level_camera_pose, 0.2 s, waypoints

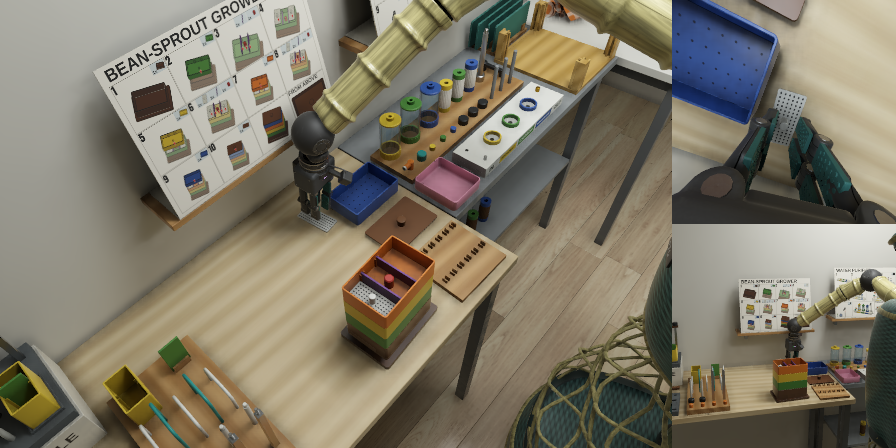R -124 910 809, -9 99 7, -60 0 -80, 26. Base. Camera 1767, -6 77 63, 100 8 0
R469727452491599507440500420026 B500500500

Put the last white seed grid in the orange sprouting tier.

R469731453
